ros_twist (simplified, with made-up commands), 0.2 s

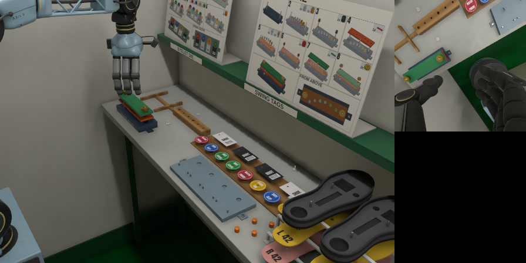R 622 156 230, 1 0 -100, -60 -80 0, 79, tips 0 -52 176, 30 50 178, 0 50 178, -30 50 178. Base. Camera 68 -1015 783, 50 70 -51, 81 -58 -1

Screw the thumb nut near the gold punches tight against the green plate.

finished: true
